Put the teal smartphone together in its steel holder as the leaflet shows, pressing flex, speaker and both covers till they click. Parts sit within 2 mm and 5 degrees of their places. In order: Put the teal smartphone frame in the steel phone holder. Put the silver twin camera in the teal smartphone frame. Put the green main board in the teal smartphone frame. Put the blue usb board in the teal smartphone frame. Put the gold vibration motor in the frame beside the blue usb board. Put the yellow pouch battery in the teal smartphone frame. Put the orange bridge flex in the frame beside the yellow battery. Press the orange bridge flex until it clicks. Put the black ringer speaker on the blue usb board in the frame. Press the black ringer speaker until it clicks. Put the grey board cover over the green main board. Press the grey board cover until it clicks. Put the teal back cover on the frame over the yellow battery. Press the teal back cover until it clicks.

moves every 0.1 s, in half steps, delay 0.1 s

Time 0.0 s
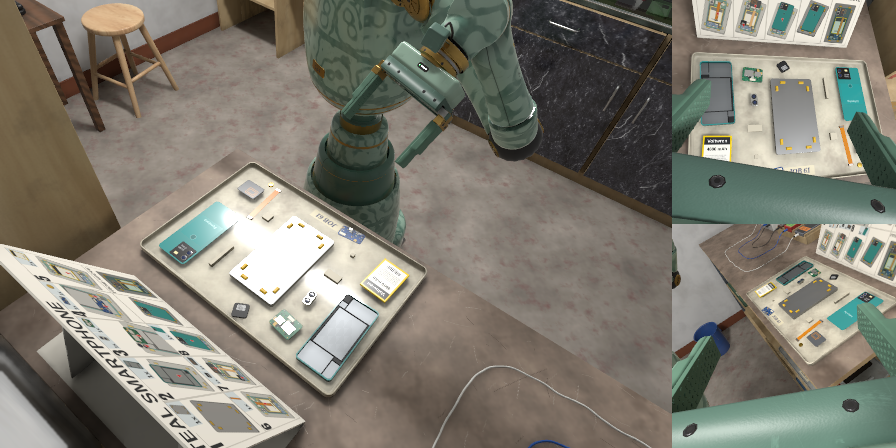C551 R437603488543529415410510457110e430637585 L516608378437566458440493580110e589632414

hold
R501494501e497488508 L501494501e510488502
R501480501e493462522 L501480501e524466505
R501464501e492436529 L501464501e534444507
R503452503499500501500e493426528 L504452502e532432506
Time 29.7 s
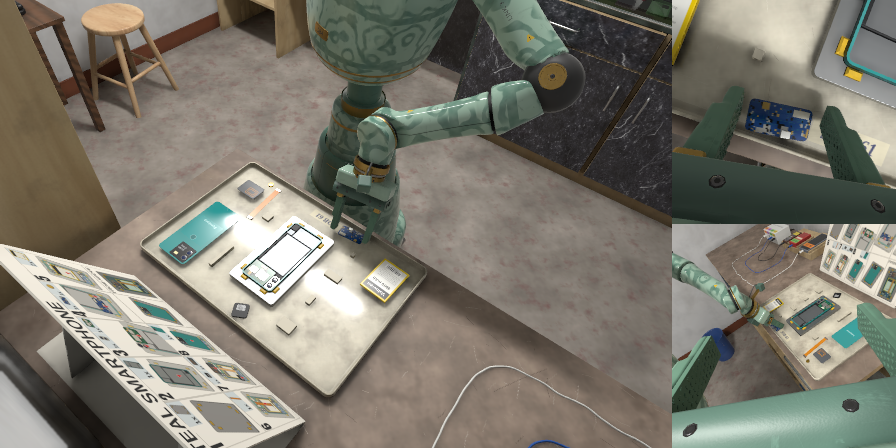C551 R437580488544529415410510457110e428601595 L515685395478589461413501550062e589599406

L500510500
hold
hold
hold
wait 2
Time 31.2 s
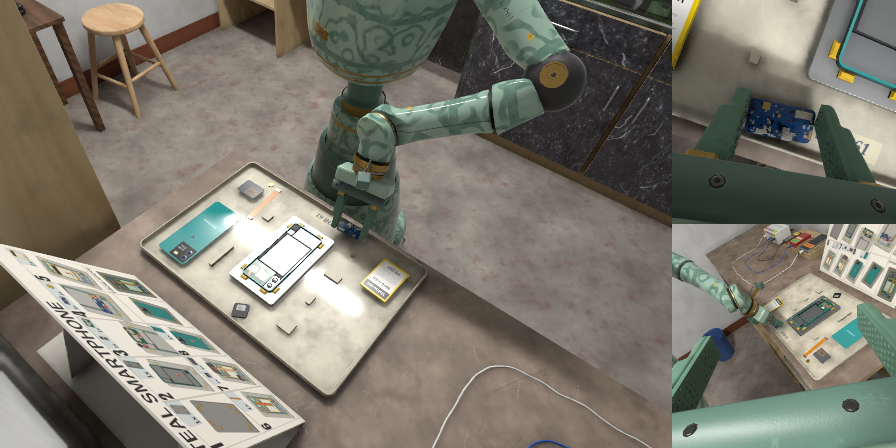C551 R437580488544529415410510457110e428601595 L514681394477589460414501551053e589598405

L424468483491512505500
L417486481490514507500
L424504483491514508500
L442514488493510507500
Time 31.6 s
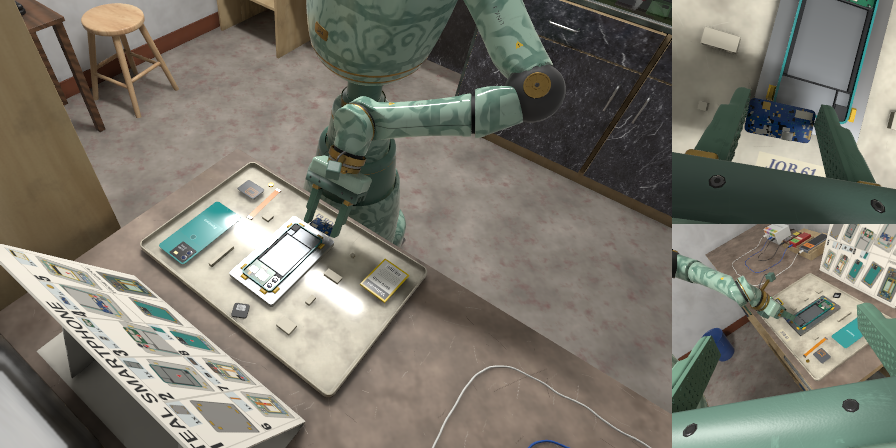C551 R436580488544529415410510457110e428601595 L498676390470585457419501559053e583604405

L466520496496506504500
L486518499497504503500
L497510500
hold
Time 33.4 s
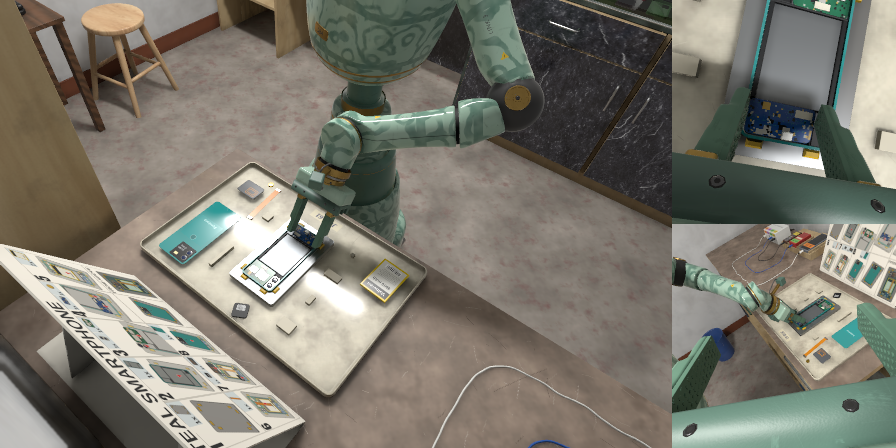C551 R437580488544529415410510457110e428601595 L492681389466583456422500562053e579611408

L504500502
hold
hold
hold
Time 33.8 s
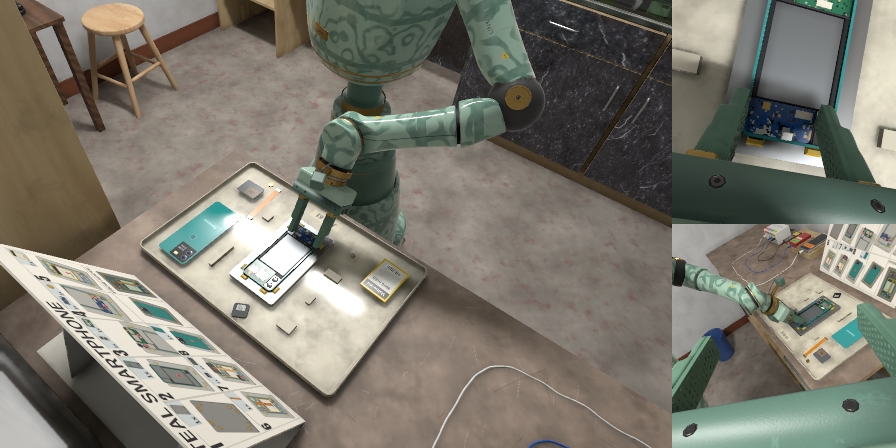C551 R436580488544529415410510457110e428601595 L492682389466583456422500562053e579611408

hold
hold
L501500499500500500510
L501500499500500500508
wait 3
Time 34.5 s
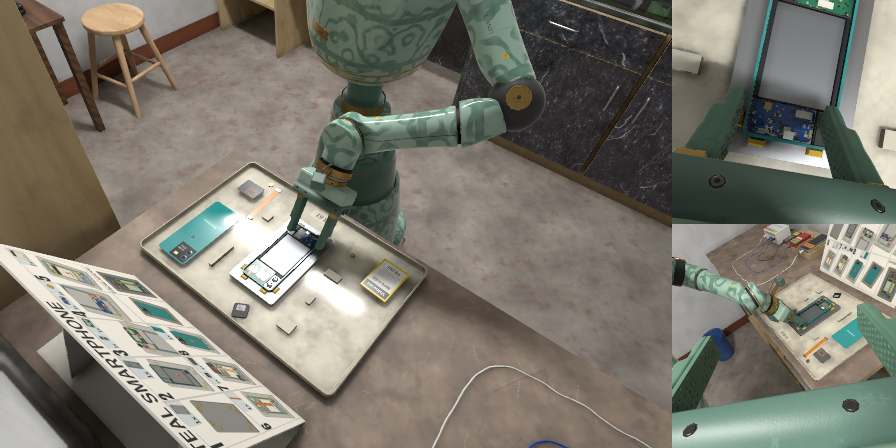C551 R437580488544529415410510457110e428601595 L492682389466583456422500562061e579611408

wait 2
L500486500500500500460
L498472504500498500460
L489468524501494499471
L478472547503490497500
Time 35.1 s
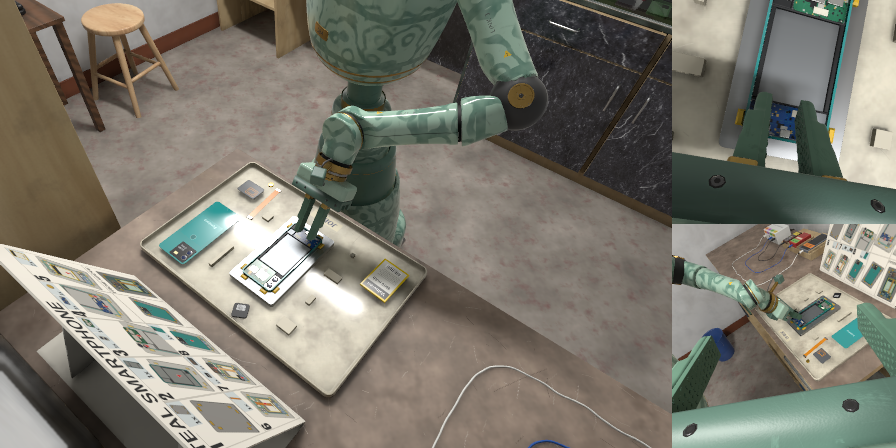C551 R437580488544529415410510457110e428601595 L492678389466583456421500561021e579609407

L469478567504484496500e465560535
L461486579504480496500e451576553
L458494585504480496500e439578564
L457498586506480497500e433574569
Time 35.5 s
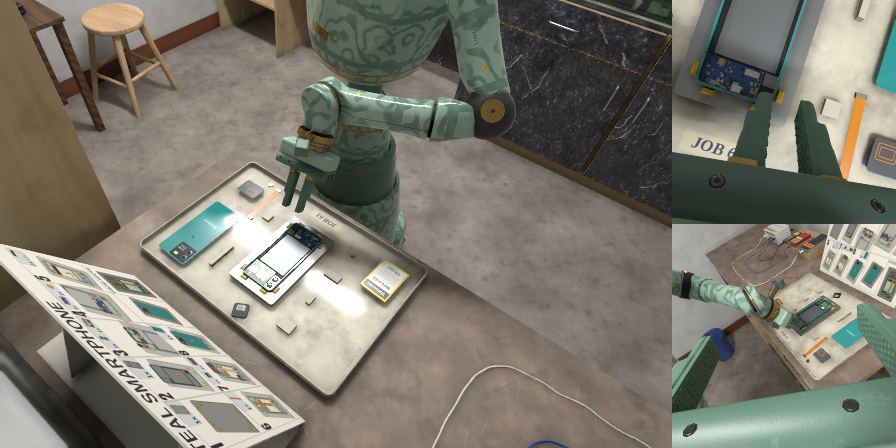C551 R437580488544529415410510457110e428601595 L485674404474585455414500551020e572620414

L460504586506480497500
L461508582506480497500
L466512572503482497500
L472516558503486497500
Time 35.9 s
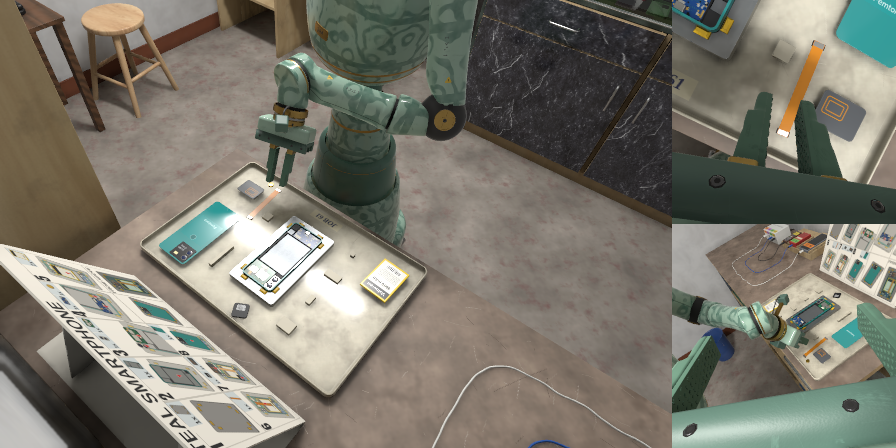C551 R436580488544529415410510457110e428601595 L476675422482588456407500538020e558635429

L483518538503492500500
L492518521503496500500
L498512510
hold
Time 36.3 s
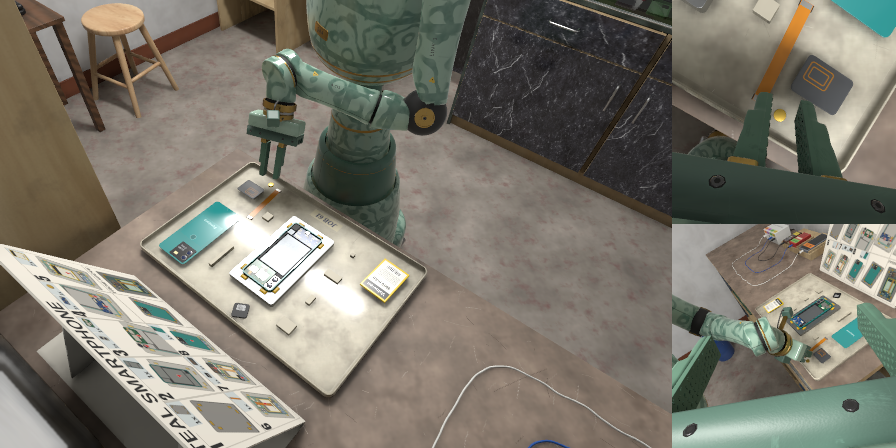C551 R437580488544529415410510457110e428601595 L472679430485589457405500532020e551639438

hold
hold
L500514500
L499530499
L499530499
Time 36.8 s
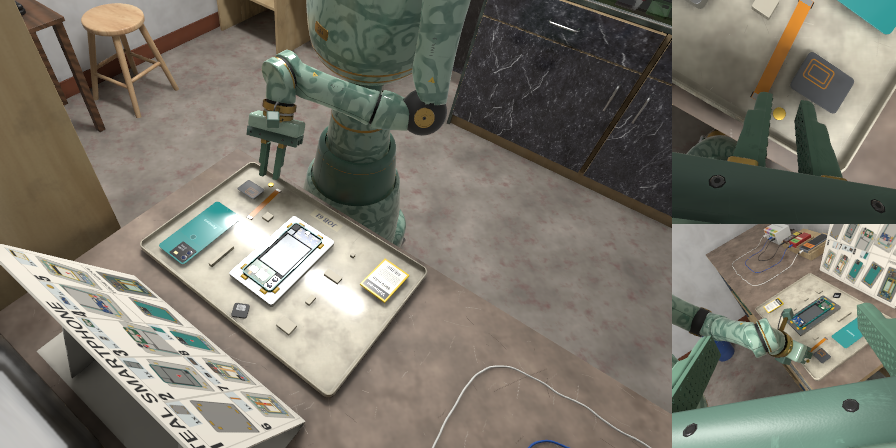C551 R437580488544529415410510457110e428601595 L472681430485589457405500532020e551639438

L500524500
L503516500
L501508501
L501504501
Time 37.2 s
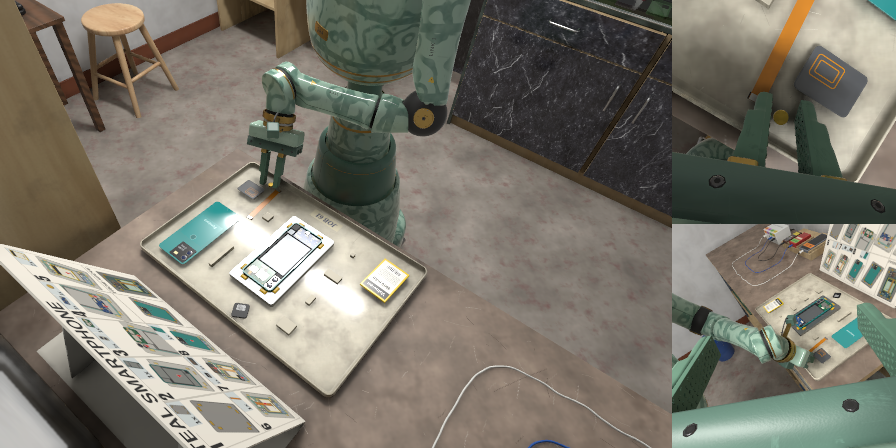C551 R436580488544529415410510457110e428601595 L472686430485589457405500532020e551638437

hold
hold
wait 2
L500500500499498499480
hold
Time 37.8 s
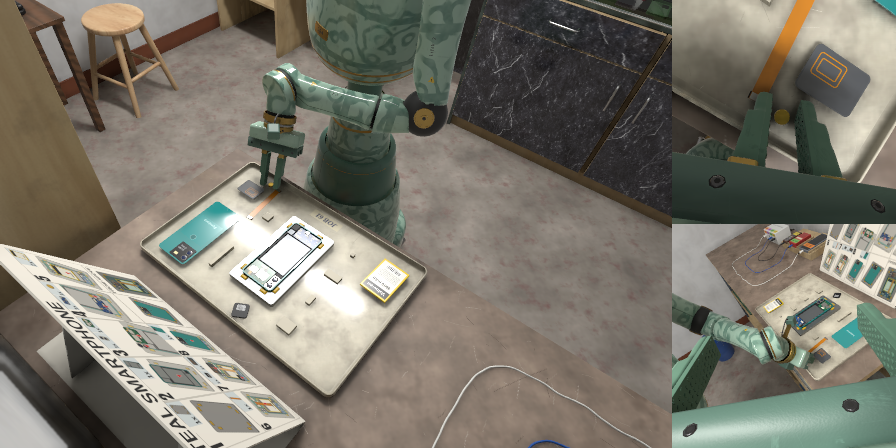C551 R437580488544529415410510457110e428601595 L472687430485589457405500532020e551638437

L500498500
hold
L500492500
L500476500
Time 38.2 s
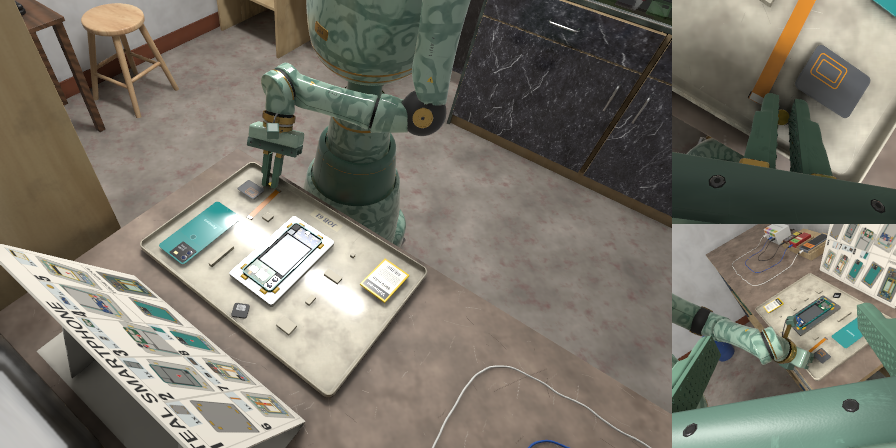C551 R437580488544529415410510457110e428601595 L472687430486589456405501532011e550639437

L505462487500504500500
L513454467500510500500
L521458440500518500500
L527468418500522500500
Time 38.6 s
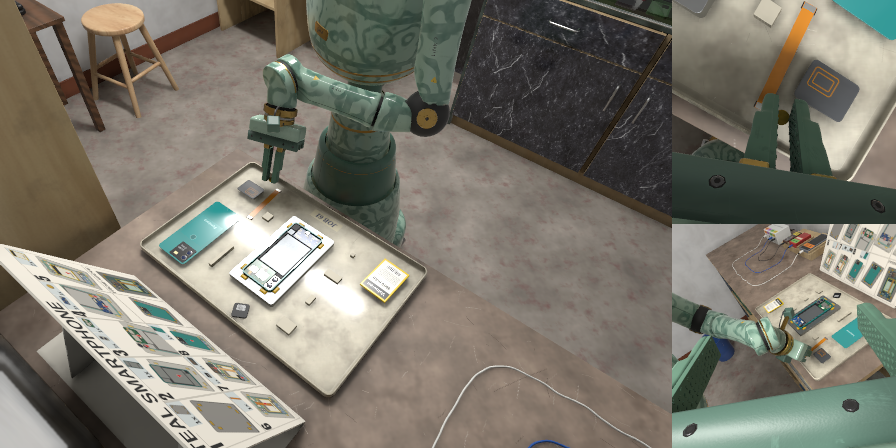C551 R436580488544529415410510457110e428601595 L473679426484589457406501535011e553638435

L531482406500524500500
L532494402500526500500
L531504409501526501500
L526512422501522501500
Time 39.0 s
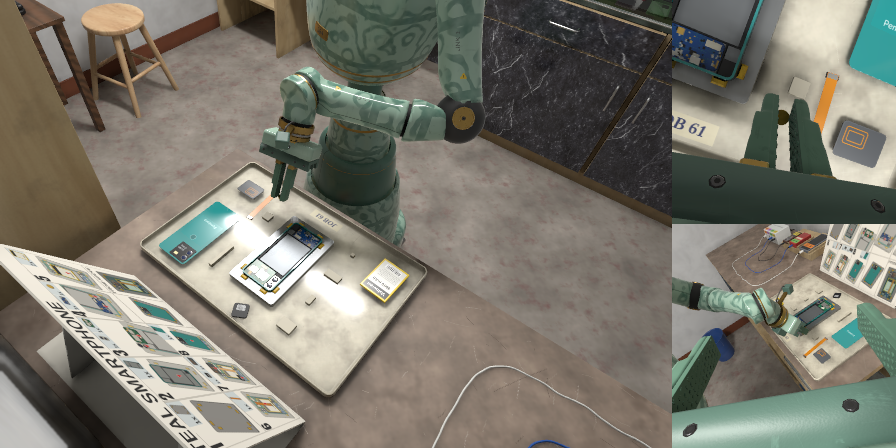C551 R437580488544529415410510457110e428601595 L480675407477589460414501551011e564626417

L521518443500516500500
L513522467500510500500
L508518485500506500500
L503508494
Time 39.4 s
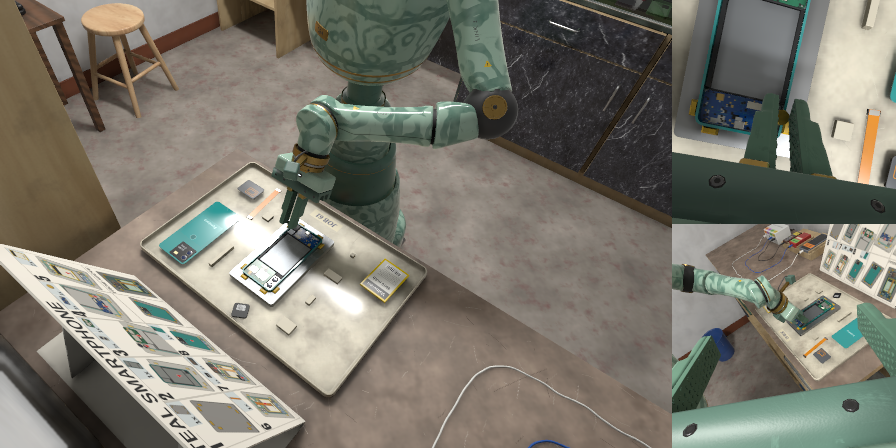C551 R437580488544529415410510457110e428601595 L484679394472589464422500562011e571617410

hold
hold
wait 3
L501504501
L501508501
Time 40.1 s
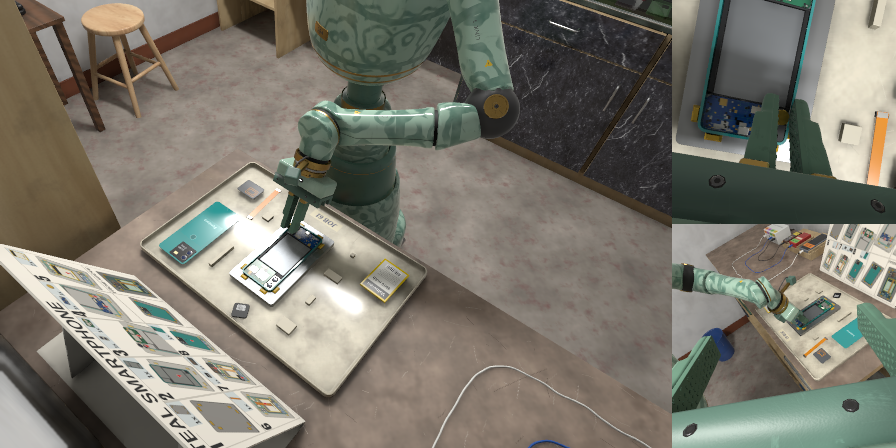C551 R437580488544529415410510457110e428601595 L484680393471589464422501563011e571616409

L500508500
L500504500
L500502500
hold
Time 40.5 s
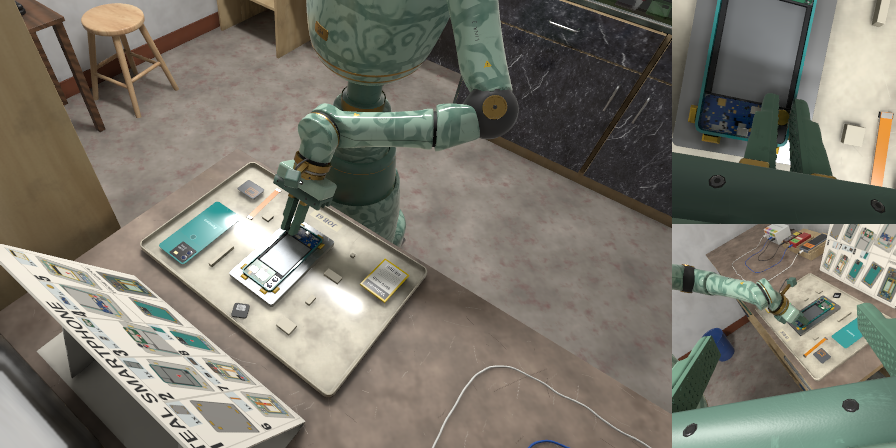C551 R437580488544529415410510457110e428601595 L484682393471589464422501563011e571617410

hold
hold
L500498500500500500510
L500498500500500500508
hold
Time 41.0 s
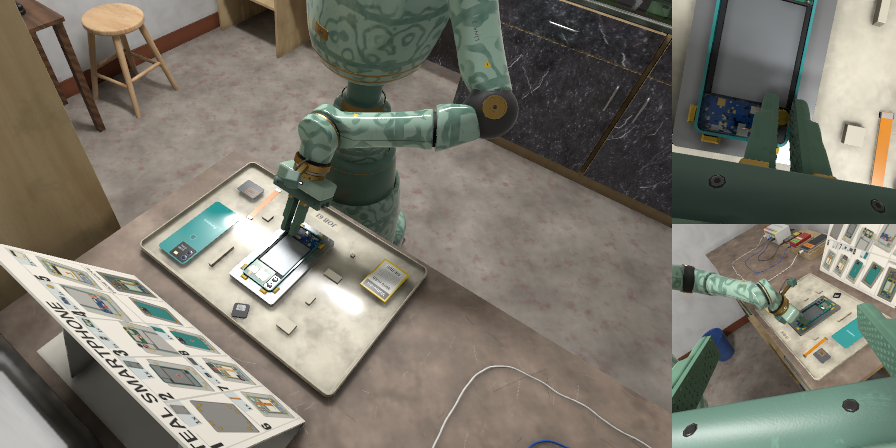C551 R437580488544529415410510457110e428601595 L484682394471589464422501563016e571617410

hold
hold
hold
L503486500500500500540
L506470497500500500540
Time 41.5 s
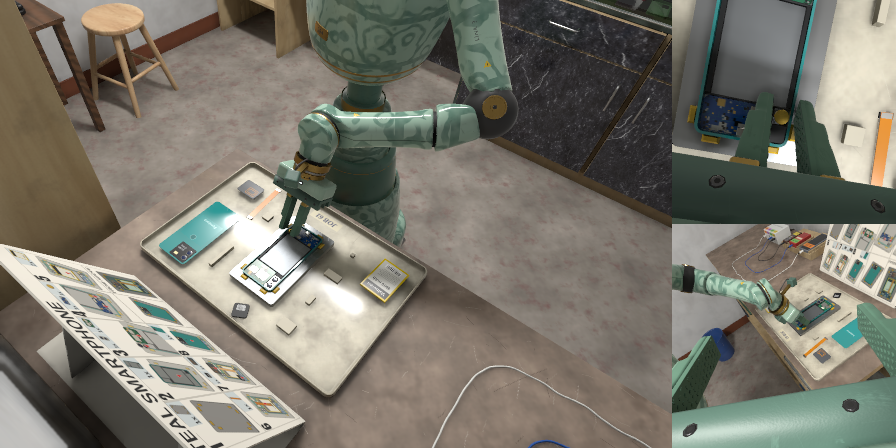C551 R437580488544529415410510457110e428601595 L484682393471589464422501563019e571617410

L526466484500500500533
L551472467500502500500e548448478
L573478452499502501500
L584486447499502501500
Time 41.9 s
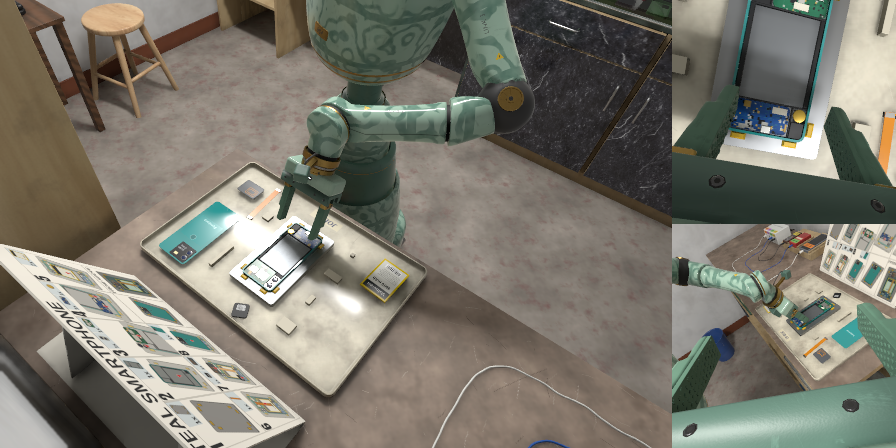C551 R436580488544529415410510457110e428601595 L490675390471589464423501563069e576610406

L587492444499504501500
L587496441
L587500441499502501500
L586502443499502501500
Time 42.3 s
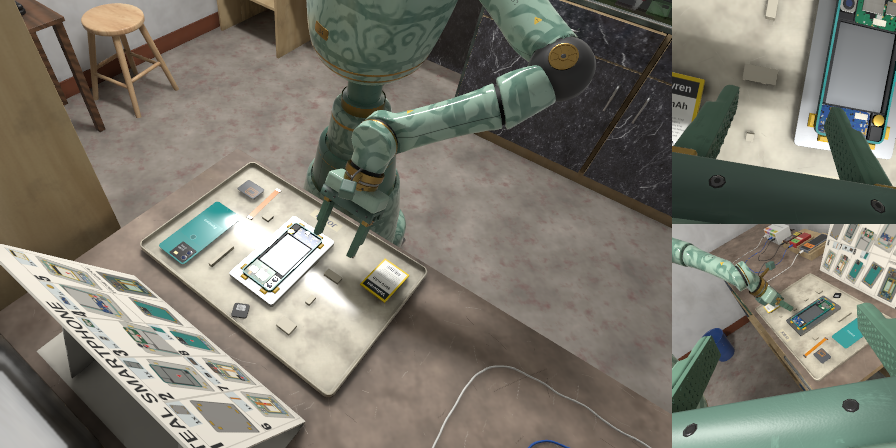C551 R437580488544529415410510457110e428601595 L509673378469588463424500565069e587587400

L577508451500504500500
L564512460
L545514472
L529514484499500499500
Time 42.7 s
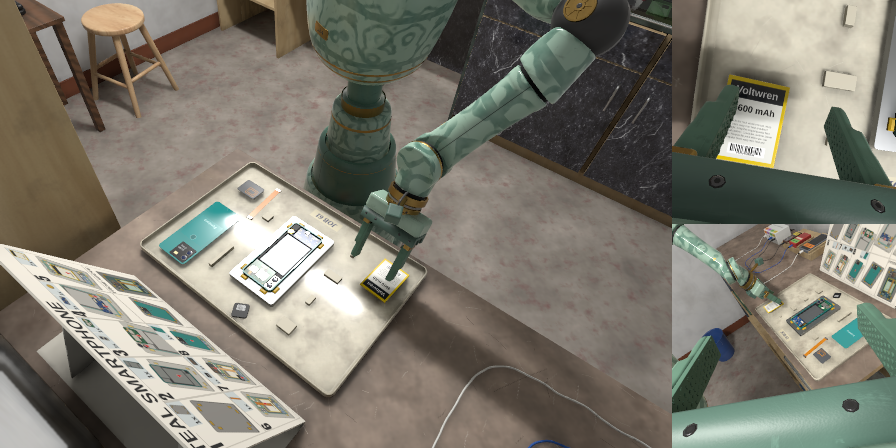C551 R437580488544529415410510457110e428601595 L525675367468587464426500567069e585569395

L513508493
hold
hold
hold
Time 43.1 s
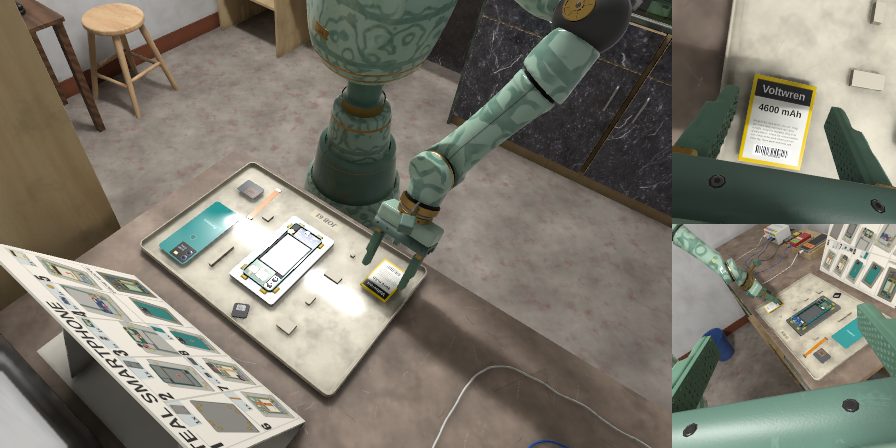C551 R437580488544529415410510457110e428601595 L529677365468587463426501567069e585569395

L500500500
hold
hold
hold
L500516503500500503500
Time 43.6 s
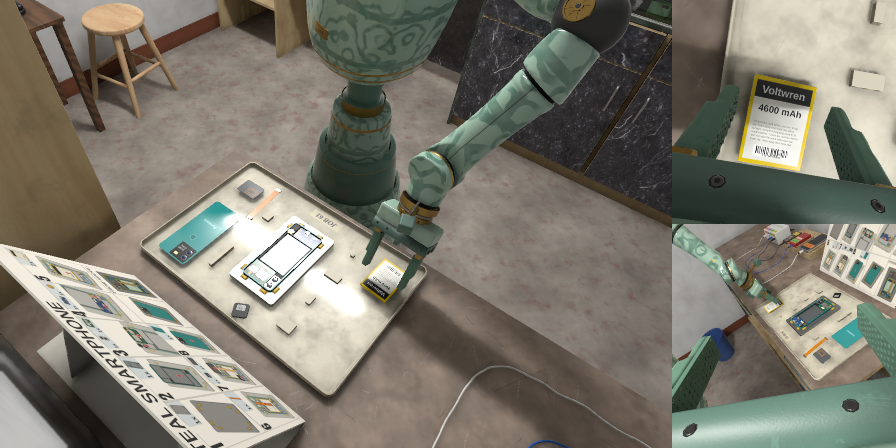C551 R437580488544529415410510457110e428601595 L529677365468587463426501567069e585569396

L500530503
L500530500
L500522500
L500516500
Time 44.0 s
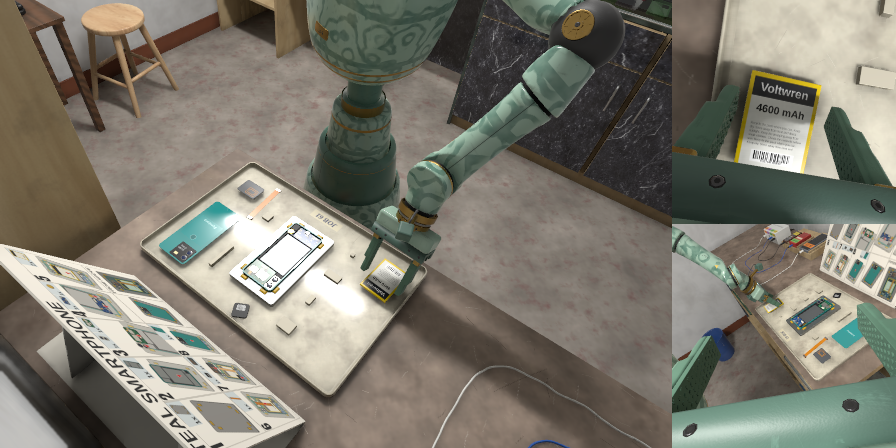C551 R437580488544529415410510457110e428601595 L529683365467587463426500567069e588576397

L500510500
hold
hold
hold
hold
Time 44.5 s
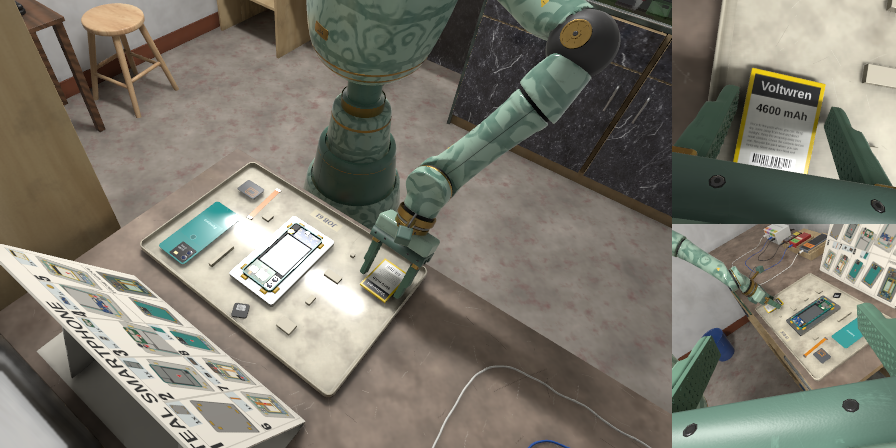C551 R437580488544529415410510457110e428601595 L529685365467587463426500567069e589579399

hold
L500500500500500500460
L500500500500500500460
L501500501500500500460
L501500501500500500490
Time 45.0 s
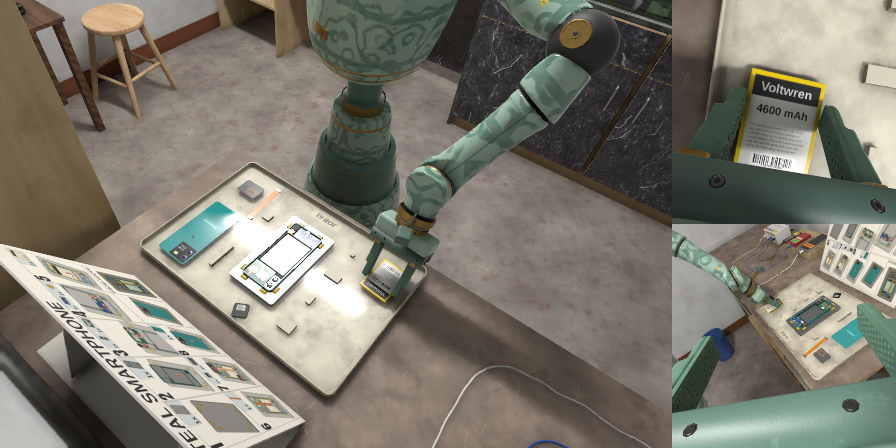C551 R437580488544529415410510457110e428601595 L529685365467587463426500567059e589579399

L500492500500500500490
L500478500500500500490
L487466504
L463460513
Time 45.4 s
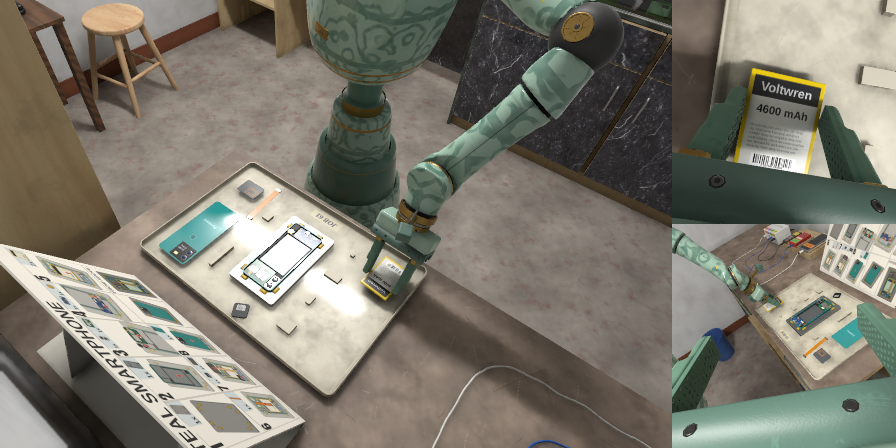C551 R437580488544529415410510457110e428601595 L528682365467587463426500567059e588577398

L437462517500498500500
L417472522
L405484527500498500500
L401492529499498501500
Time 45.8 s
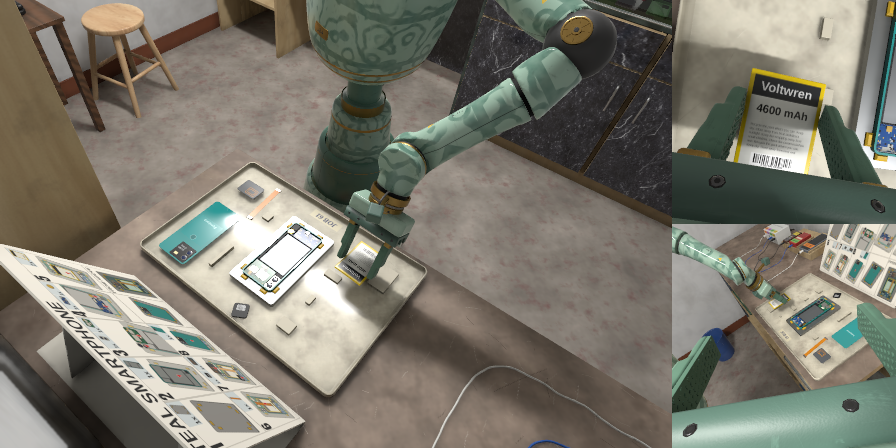C551 R437580488544529415410510457110e428601595 L514675369468587463425501566059e588579398

L398496528499496501500
L400502530
L408508527
L423516522499498501500
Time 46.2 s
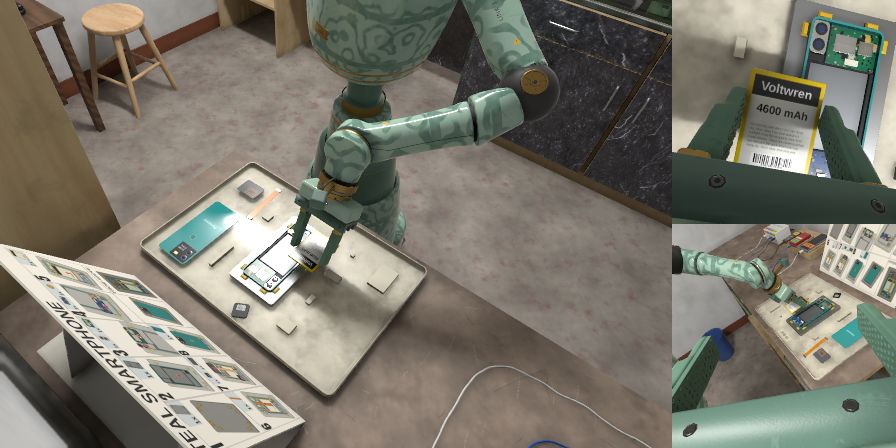C551 R437580488544529415410510457110e428601595 L492675375469587462423501564059e579602403

L443520517
L467520511
L484516506
hold
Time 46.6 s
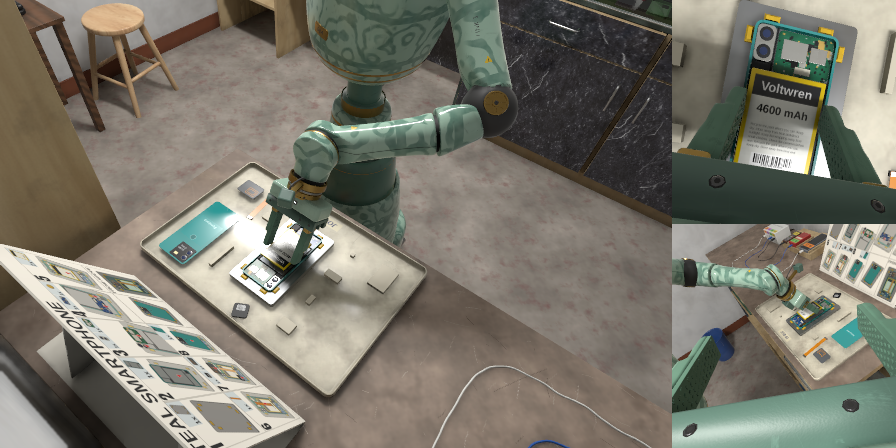C551 R436580488544529415410510457110e428601595 L481679378469587461423501564059e569614407

hold
hold
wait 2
L503504500501498499500
L503508500
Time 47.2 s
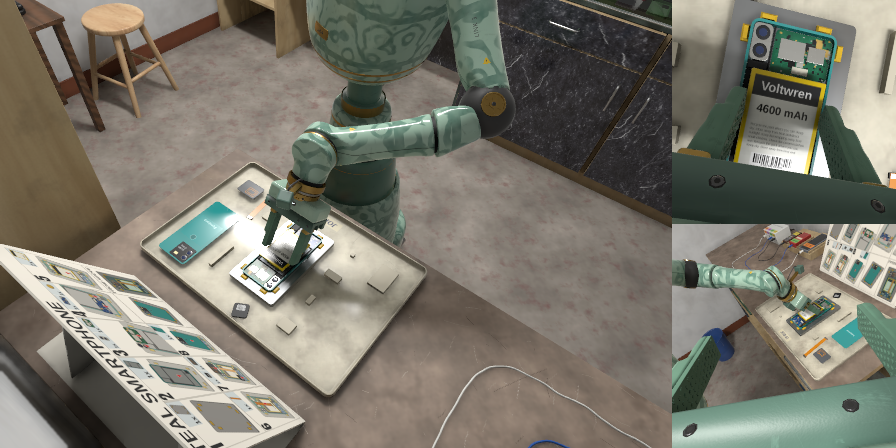C551 R437580488544529415410510457110e428601595 L481680378469587461423501563059e568614407

L501508499
L500504500
hold
L501500501
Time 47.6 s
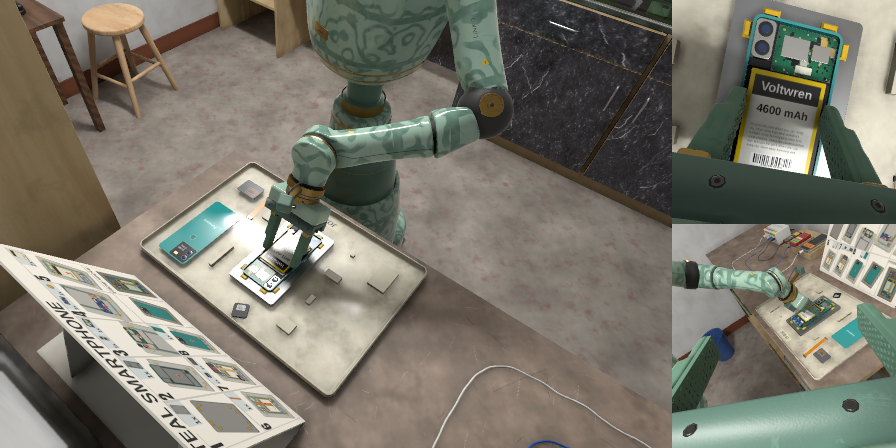C551 R437580488544529415410510457110e428601595 L481682378470587462422501563059e567615408

hold
L500500500500498500500
hold
L500498500500500500500
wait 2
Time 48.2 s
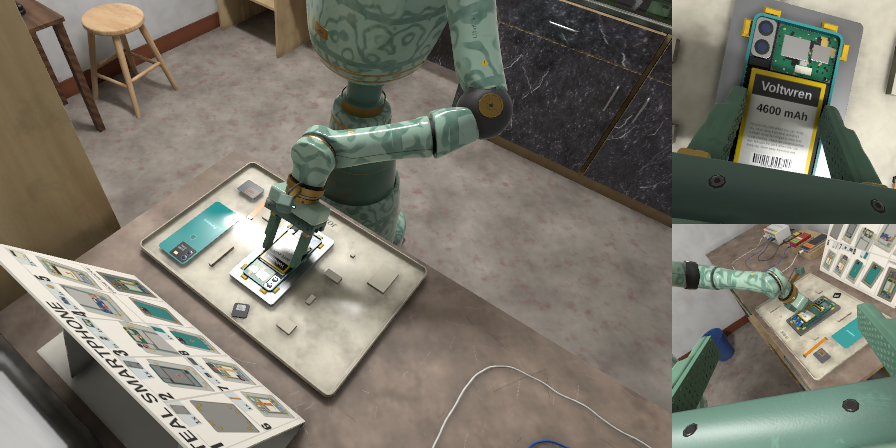C551 R437580488544529415410510457110e428601595 L481682378470587461422501562059e567615408

L500500500500500500510
L500500500500500500508
hold
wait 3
L501484501500500500460e506500500
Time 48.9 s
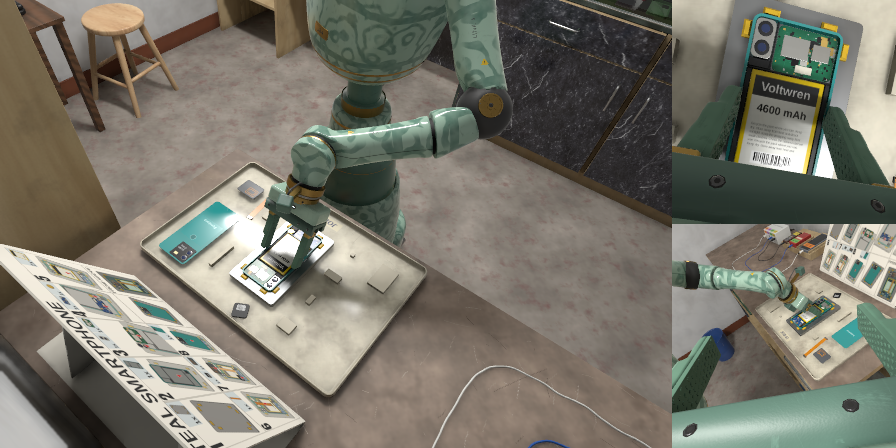C551 R437580488544529415410510457110e428601595 L481682378470587462422501562067e567615408

L500470506500500500460
L493468528500498500480
L484470556
L476478580500496500500
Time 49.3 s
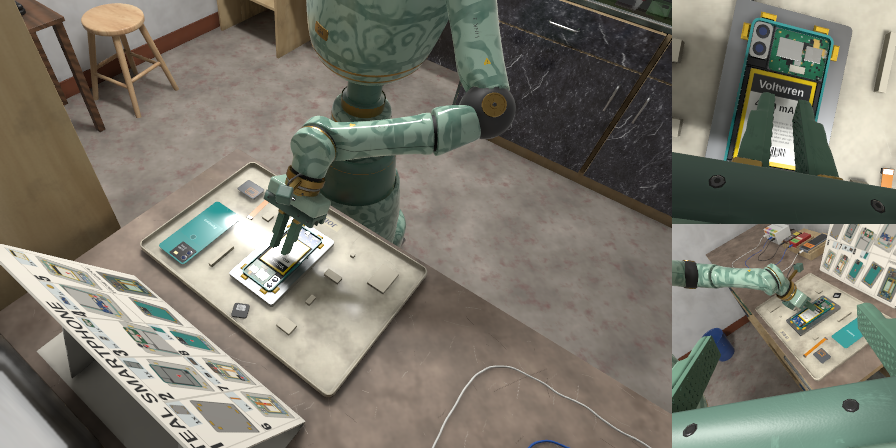C551 R437580488544529415410510457110e428601595 L480677380470587461422500562017e568615407

L472488591500494500500
L471498598
L472504597501496499500
L474510584501496499500e465548551
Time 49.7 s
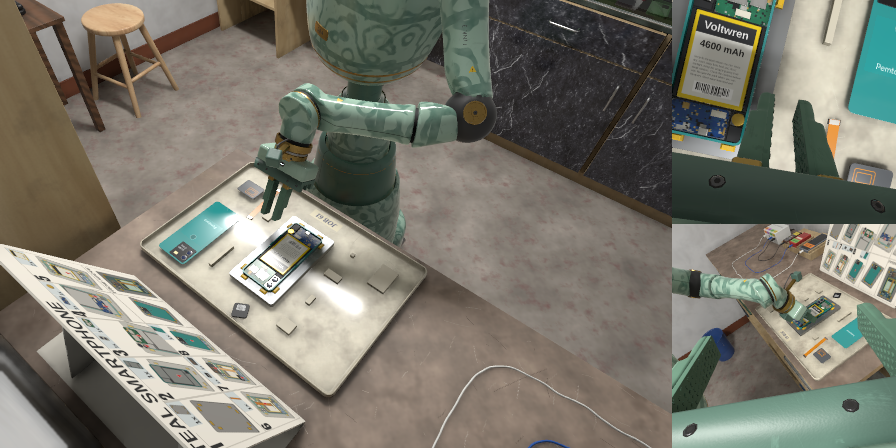C551 R437580488544529415410510457110e428601595 L474674399471587461420500560017e562622413

L479516568500496500500
L487520545
L493520525
L498512513
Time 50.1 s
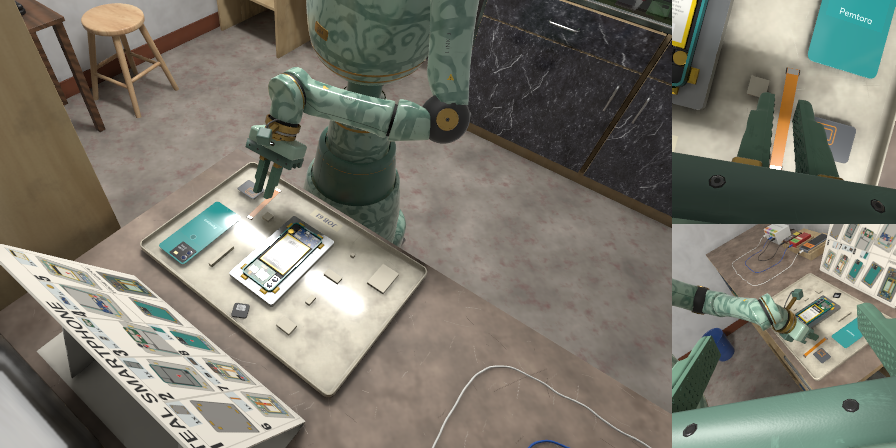C551 R436580488544529415410510457110e428601595 L470677414472587460418500557017e556631422

hold
hold
L501500499
hold
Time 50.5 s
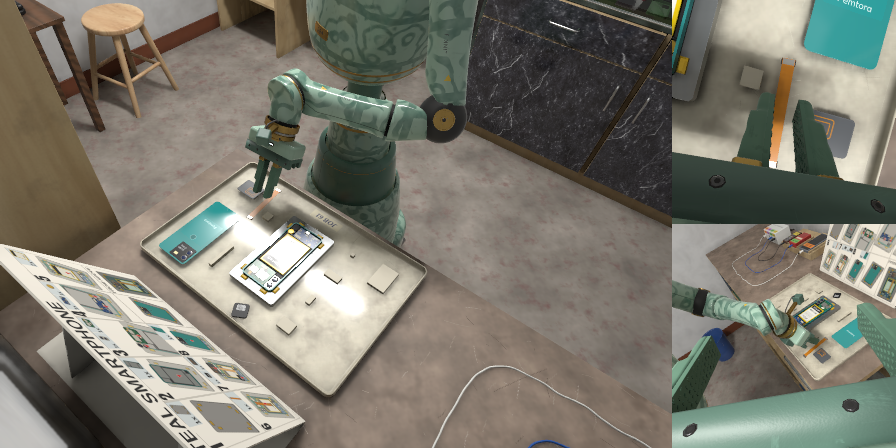C551 R437580488544529415410510457110e428601595 L469679416472587460418500557017e556631424

hold
hold
L500516500500498500500
L499530499500496500500
L499532499
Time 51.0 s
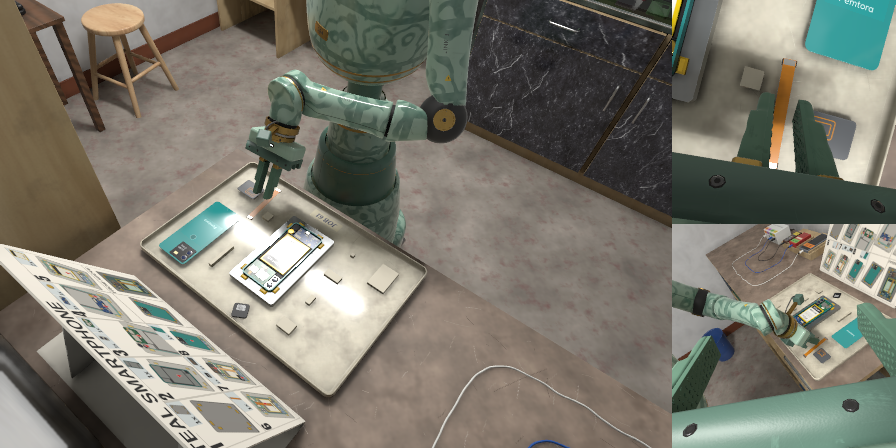C551 R437580488544529415410510457110e428601595 L469680416473587460418500557017e556631424

L500524500500498500500
L501516501
L501510501
hold
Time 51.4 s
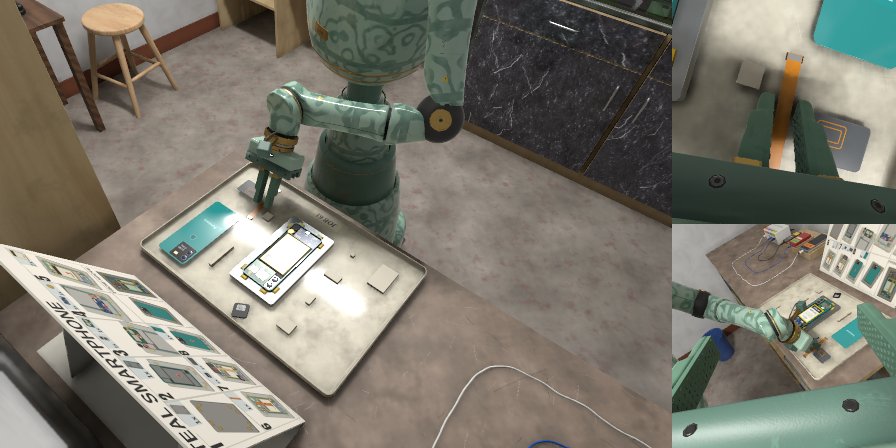C551 R437580488544529415410510457110e428601595 L469686415473587459417500555017e555632425

hold
hold
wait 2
L500500500500500500494
hold
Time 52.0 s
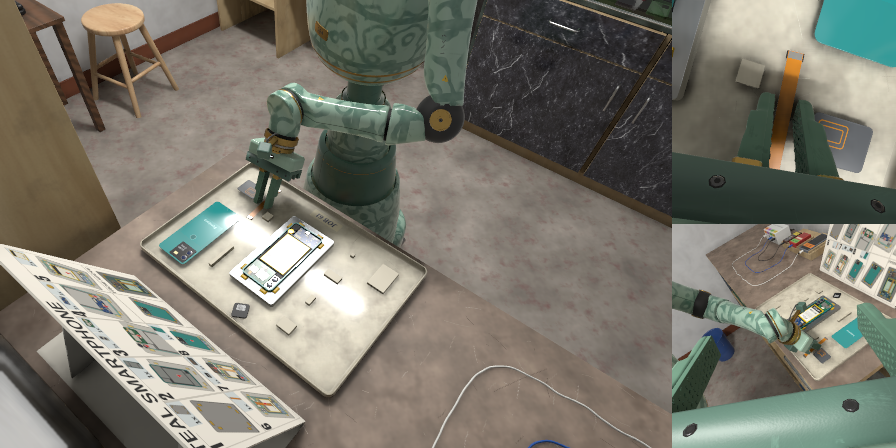C551 R437580488544529415410510457110e428601595 L469687415473587460417500556014e555632425

hold
hold
L500492500
L500478500
L503464489
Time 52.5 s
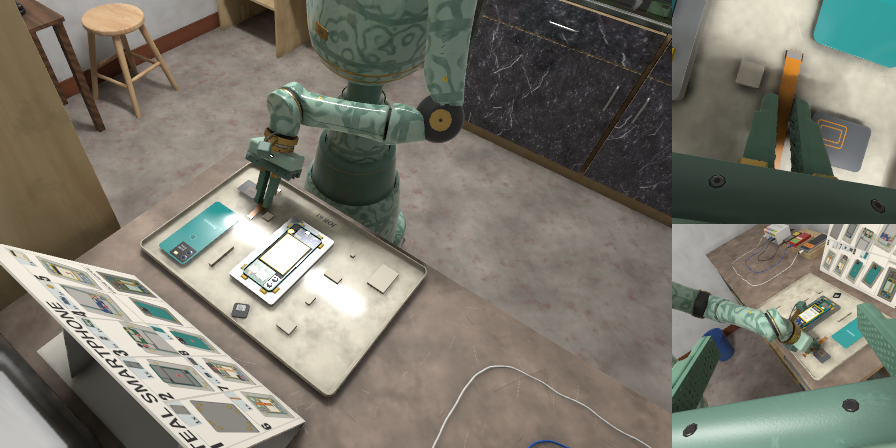C551 R437580488544529415410510457110e428601595 L469685415473588460417500556012e555632425

L511454471500502500500
L518456446500504500500
L524468423501506499500
L528480409501506499500
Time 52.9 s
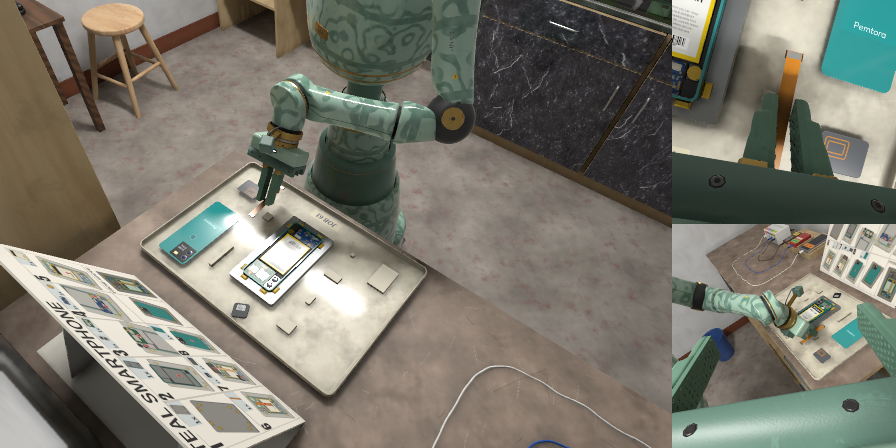C551 R437580488544529415410510457110e428601595 L472677407473588460418500557012e558628420

L529492405500506500500
L528504412499506501500
L526514425500506500500
L518520446500504500500
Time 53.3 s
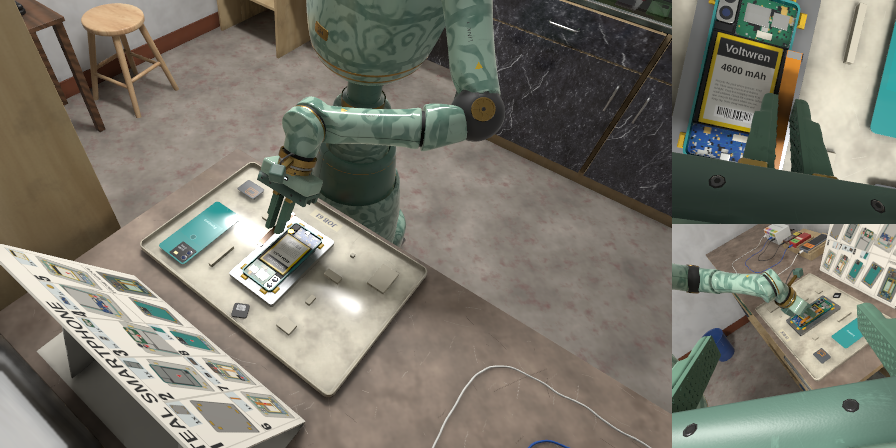C551 R437580488544529415410510457110e428601595 L478676388471588462421501561012e565618409

L511522468
L506518486
hold
hold
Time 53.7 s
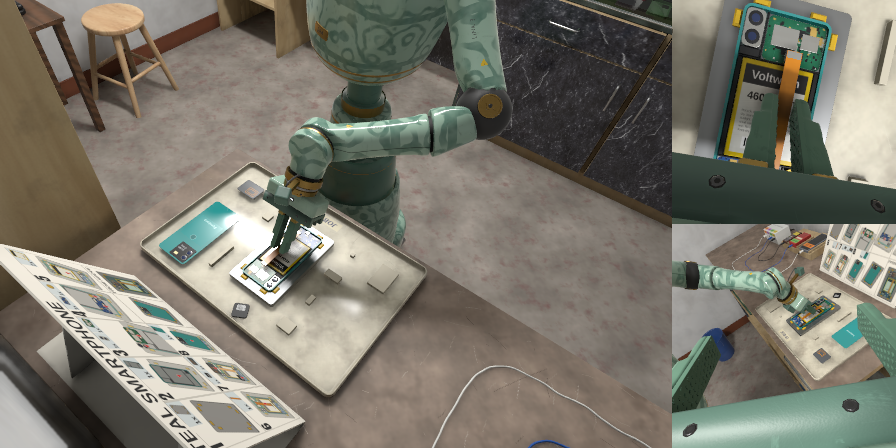C551 R437580488544529415410510457110e428601595 L480680381471588462422501562012e567616408

L500498500500502500500
L500500500
hold
hold
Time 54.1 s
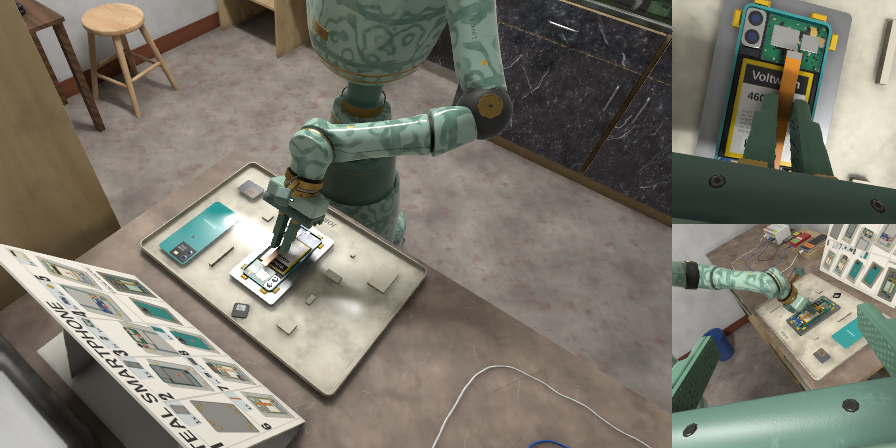C551 R437580488544529415410510457110e428601595 L480680381470588462422501563012e567615408

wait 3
L500498503
hold
hold
L500500500
hold
L500500500
L500504500
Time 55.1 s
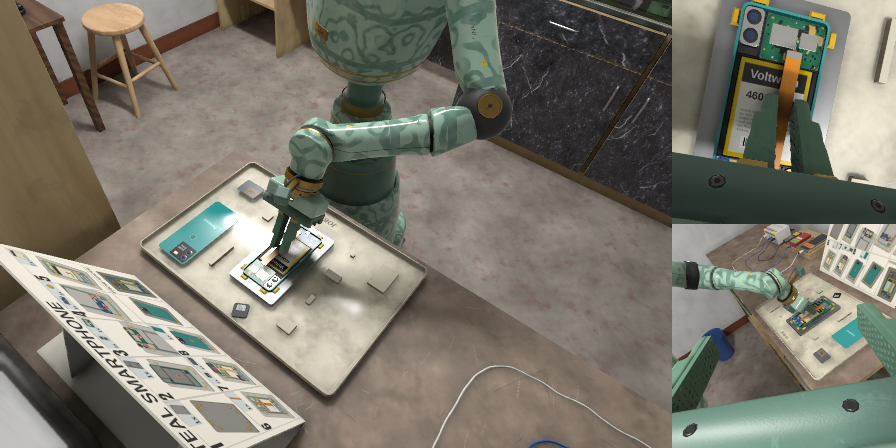C551 R437580488544529415410510457110e428601595 L480680381470588462422501563012e567616408

L500508500499500501500
L500506500
L501504499
hold
